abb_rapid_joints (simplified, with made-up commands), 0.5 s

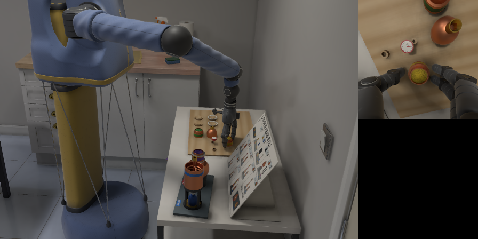R joints 94 22 -121 94 -61 1 75, 770 -83 37, 0 0 -100, 7 100 0, 63, tips 0 -44 176, 15 42 178, -15 42 178. Torso joints 783. Base. Camera 1086 -1845 994, -28 86 -43, 95 32 2
MoveAbsJ [93.8,22.3,-120.5,94.0,-60.7,1.3,75.0], v10, fine, tool0;
g_MoveTo 62.9;
Set_thumb [0.0,-43.5,176.4];
Set_index [15.2,41.8,178.3];
Set_middle [-15.2,41.9,177.9];
Set_torso [783.4];
Set_base [0.0,0.0,0.0];

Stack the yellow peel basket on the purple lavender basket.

MoveAbsJ [93.8,22.3,-120.5,94.1,-60.7,1.3,75.0], v10, fine, tool0;
g_MoveTo 46.2;
Set_thumb [0.0,-34.7,176.5];
Set_index [15.2,32.2,178.4];
Set_middle [-15.2,33.3,178.0];
